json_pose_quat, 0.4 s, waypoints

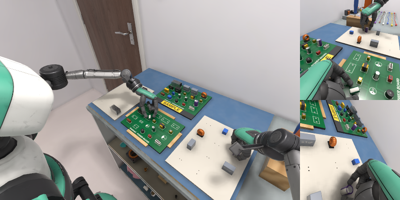R 601 -338 45, 0 -1 -100, 71 71 -1, 14, tips 15 27 125, 15 67 125, 6 44 74, -10 40 66, -22 39 60. L 542 31 39, -46 -40 -79, -66 75 1, 11, tips 15 -28 124, 15 -65 125, 6 -44 74, -10 -40 66, -21 -39 60. Base. Camera 219 -349 551, 51 57 -64, 69 -72 -10
{"right": {"position": [0.601, -0.338, 0.045], "rotation": [0.002, 0.383, 0.924, -0.004], "gripper": 0.014, "thumb": [0.015, 0.027, 0.125], "index": [0.015, 0.067, 0.125], "middle": [0.006, 0.044, 0.074], "ring": [-0.010, 0.040, 0.066], "little": [-0.022, 0.039, 0.060]}, "left": {"position": [0.542, 0.031, 0.039], "rotation": [0.305, 0.336, -0.884, 0.112], "gripper": 0.011, "thumb": [0.015, -0.028, 0.124], "index": [0.015, -0.065, 0.125], "middle": [0.006, -0.044, 0.074], "ring": [-0.010, -0.040, 0.066], "little": [-0.021, -0.039, 0.060]}, "base": [0.000, 0.000, 0.000]}

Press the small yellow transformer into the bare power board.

{"right": {"thumb": [0.015, 0.026, 0.124], "ring": [-0.010, 0.040, 0.067], "little": [-0.021, 0.039, 0.060]}, "left": {"position": [0.542, 0.031, 0.034], "gripper": 0.012, "index": [0.015, -0.064, 0.125]}}
